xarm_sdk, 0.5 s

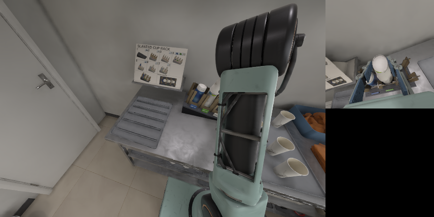R 717 -50 1202, 73 14 -67, 0 -98 -21, 51. Base. Head 17 47. Camera -4 158 1570, 65 20 -73, 29 -96 0
arm.set_servo_cartesian([716.8, -50.2, 1202.1, -162.9, -45.6, -12.2])
arm.set_gripper_position(316)
base.move(0.0, 0.0, 0.0)
head.move(17.0, 46.9)

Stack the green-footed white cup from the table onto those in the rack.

arm.set_servo_cartesian([714.0, -38.3, 1153.0, -165.8, -46.8, -10.0])
arm.set_gripper_position(310)
base.move(0.1, 0.0, 0.0)
